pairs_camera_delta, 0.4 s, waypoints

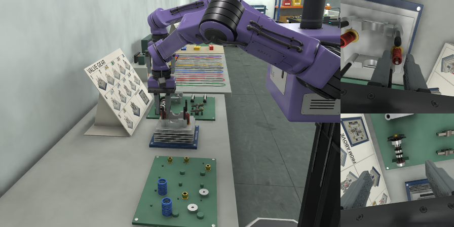R -39 -188 1233, 3 92 39, 99 3 -14, 94. L -26 -13 1047, 3 92 39, -99 -3 14, 26. Base. Camera 496, -3 -92 -39

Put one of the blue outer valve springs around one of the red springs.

R: position x=+0 y=+0 z=+0 | L: position x=-1 y=-40 z=-56 rotation rx=+0.4 ry=+0.2 rz=+0.3 | base forward=+0 left=+0 turn_left=+0.0
